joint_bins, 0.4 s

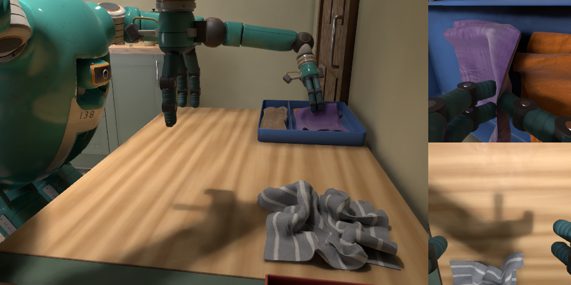R joints 144 91 -106 117 110 -83 -41, 448 -286 183, 1 0 -100, -1 100 0, 100, tips 0 -59 146, 12 58 146, -12 58 147. L joints 102 51 -76 24 133 -75 -102, 723 289 52, 20 -57 -80, 6 82 -57, 0, tips 0 8 143, 12 -9 145, -12 -8 145. Torso joints 371. Base. Camera 605 -845 318, -17 93 -32, 98 18 -1

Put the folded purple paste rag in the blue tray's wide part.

128 128 128 128 128 128 128 202 128 128 128 128 128 128 128 128 128 126 127 128 123 126 129 125 0 128 128 128 128 128 128 128 128 128 128 128 128 128
